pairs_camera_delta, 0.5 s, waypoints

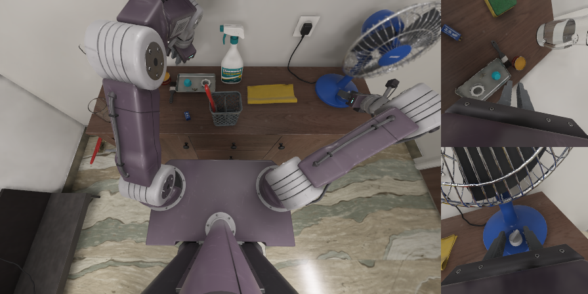R 594 -252 740, 6 -54 84, 100 7 -3, 46. L -180 -363 644, -36 -7 93, -57 -77 -28, 14. Camera 656, 0 -36 -93

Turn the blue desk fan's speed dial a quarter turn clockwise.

R: position x=+0 y=+1 z=+1 rotation rx=-0.2 ry=-5.9 rz=-14.8 | L: rotation rx=+0.2 ry=+0.3 rz=+0.8
